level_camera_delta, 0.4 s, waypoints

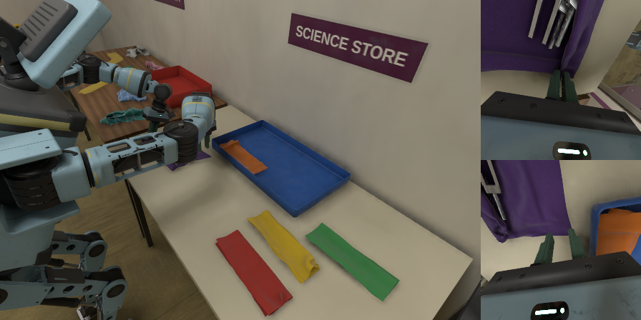R -142 662 934, -2 100 -1, 75 2 66, 28. L -398 685 1057, -34 89 -30, -67 -45 -58, 6. Base. Camera 714, 1 62 79, 100 -2 0

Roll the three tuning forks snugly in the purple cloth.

R500500500 L503501503500500500514
